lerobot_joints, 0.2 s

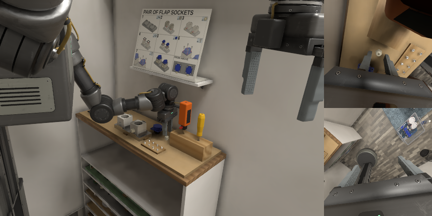R joints -28 136 36 114 -71 35 145, 441 -396 467, 0 0 -100, 0 -100 0, 110. L joints 21 7 -12 89 32 -107 -73, 538 291 62, 6 3 -100, -79 -61 -6, 35. Torso joints 917. Base. Camera 163 -661 570, 32 88 -35, 95 -32 5
{"right_j1.pos": -27.5, "right_j2.pos": 135.6, "right_j3.pos": 36.2, "right_j4.pos": 114.2, "right_j5.pos": -71.1, "right_j6.pos": 35.2, "right_j7.pos": 145.3, "right_grip.pos": 100, "left_j1.pos": 20.7, "left_j2.pos": 7.3, "left_j3.pos": -11.8, "left_j4.pos": 88.8, "left_j5.pos": 31.7, "left_j6.pos": -107.2, "left_j7.pos": -73.4, "left_grip.pos": 32, "t1.pos": 917.5, "forward.pos": 0.0, "left.pos": 0.0, "turn_left.pos": 0.0}

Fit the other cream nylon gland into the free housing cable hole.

{"right_j1.pos": -27.5, "right_j2.pos": 135.6, "right_j3.pos": 36.2, "right_j4.pos": 114.2, "right_j5.pos": -71.1, "right_j6.pos": 35.2, "right_j7.pos": 145.3, "right_grip.pos": 100, "left_j1.pos": 22.3, "left_j2.pos": 7.0, "left_j3.pos": -11.7, "left_j4.pos": 85.5, "left_j5.pos": 34.2, "left_j6.pos": -109.3, "left_j7.pos": -67.4, "left_grip.pos": 32, "t1.pos": 917.5, "forward.pos": 0.0, "left.pos": 0.0, "turn_left.pos": 0.0}
